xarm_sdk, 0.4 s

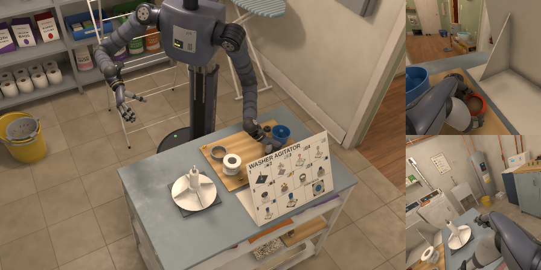R 503 -34 290, -12 88 -47, 99 13 0, 96, tips 15 -12 123, 21 106 124, 4 106 125, -13 107 122, -28 104 102. L 302 586 23, 51 40 -76, 62 -78 0, 32, tips 16 -19 124, 16 -87 128, 6 -44 68, -10 -40 61, -21 -40 55. Base. Camera 1506 731 1455, -62 -28 -73, -43 90 2
right.set_servo_cartesian([503.1, -34.4, 289.8, 179.9, -62.0, 97.6])
right.set_gripper_position(850)
right.move_thumb(15.0, -12.1, 123.1)
right.move_index(21.1, 105.7, 124.2)
right.move_middle(4.0, 106.3, 125.3)
right.move_ring(-12.5, 106.7, 121.6)
right.move_little(-28.1, 104.4, 102.2)
left.set_servo_cartesian([301.5, 585.9, 23.3, 179.9, -40.2, 38.5])
left.set_gripper_position(279)
left.move_thumb(16.4, -18.9, 124.0)
left.move_index(15.8, -87.0, 128.2)
left.move_middle(6.4, -43.9, 68.3)
left.move_ring(-9.5, -40.5, 61.0)
left.move_little(-21.0, -39.8, 55.2)
base.move(0.0, 0.0, 0.0)

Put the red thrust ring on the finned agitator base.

right.set_servo_cartesian([503.3, -34.3, 289.7, 180.0, -62.0, 97.5])
left.set_servo_cartesian([306.6, 582.2, 51.2, 179.8, -40.1, 37.1])
left.set_gripper_position(144)
left.move_thumb(16.2, -29.1, 122.3)
left.move_index(15.7, -81.9, 127.2)
left.move_middle(6.4, -43.9, 63.3)
left.move_ring(-10.5, -41.4, 56.5)
left.move_little(-21.2, -41.1, 51.8)
